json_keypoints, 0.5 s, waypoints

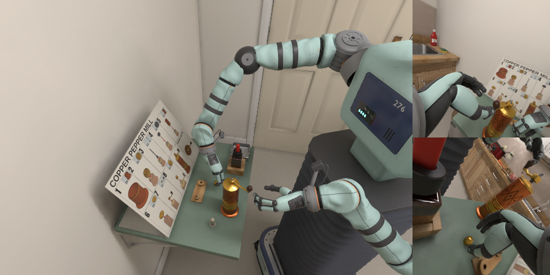R 469 -164 895, 1 0 -100, -17 98 0, 36, tips 13 15 104, 20 63 105, 6 64 105. L 383 47 1079, 45 -76 -47, -86 -50 0, 32, tips 13 -17 105, 20 -62 106, 5 -62 105. Base. Camera 595 397 1686, -12 -70 -70, -98 20 -3
{"right": {"points": [468.4, -163.8, 1015.0, 473.9, -191.2, 895.0, 464.2, -136.1, 895.0], "thumb": [12.7, 15.0, 104.4], "index": [20.1, 63.4, 105.1], "middle": [5.6, 63.9, 105.2]}, "left": {"points": [329.2, 139.0, 1135.3, 360.1, 34.3, 1079.1, 405.3, 60.7, 1079.1], "thumb": [12.7, -16.9, 104.6], "index": [19.8, -61.6, 105.7], "middle": [5.2, -62.1, 105.2]}, "base": [0.0, 0.0, 0.000]}

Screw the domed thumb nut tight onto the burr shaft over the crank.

{"right": {"points": [468.1, -165.8, 987.0, 473.5, -193.3, 867.0, 463.8, -138.0, 867.0], "thumb": [12.6, 14.8, 104.4], "middle": [5.6, 64.0, 105.1]}, "left": {"points": [330.4, 138.4, 1134.8, 360.1, 33.4, 1078.5, 405.5, 59.5, 1078.1], "thumb": [12.8, -16.9, 104.6], "index": [19.8, -61.5, 105.7], "middle": [5.2, -62.0, 105.3]}, "base": [-0.8, 0.0, 0.000]}
